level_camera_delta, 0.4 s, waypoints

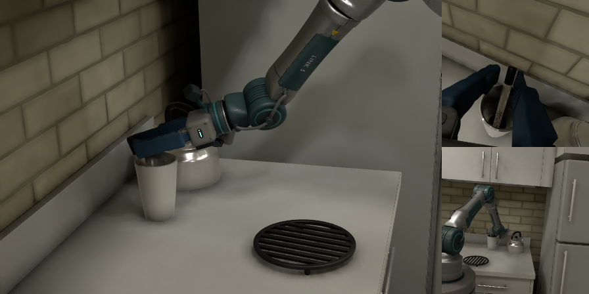R -170 471 1329, -96 28 3, 3 0 100, 30. Camera 625, -1 34 94, 100 3 0

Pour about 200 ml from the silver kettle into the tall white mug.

R518491501500500500503
